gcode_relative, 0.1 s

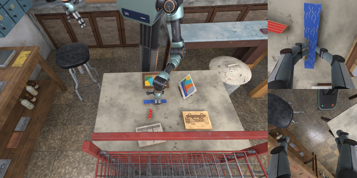R 368 -364 425, 0 0 -100, 0 100 0, 126, tips 0 -75 146, 12 74 147, -12 74 147. L 432 364 25, 0 0 -100, -83 -55 0, 17, tips 0 17 146, 12 -17 147, -12 -17 146. Base. Camera 945 533 968, -45 -33 -83, -53 84 -5

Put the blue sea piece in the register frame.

T2 G91 G1 X0.0 Y0.0 Z2.8 A0.0 B0.0 C0.0 S2.4
